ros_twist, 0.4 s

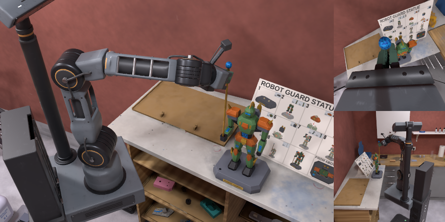R 484 -105 482, 82 30 -49, 34 -94 0, 6. Base. Camera -2 -905 1121, 26 72 -64, 93 -36 -4

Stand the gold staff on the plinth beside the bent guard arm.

twist: {linear: {x: -0.001, y: 0.001, z: -0.077}, angular: {x: 0.00, y: 0.00, z: 0.00}}
gripper: {position: 0.000}
cmd_vel: {linear: {x: 0.000, y: 0.000}, angular: {z: 0.000}}
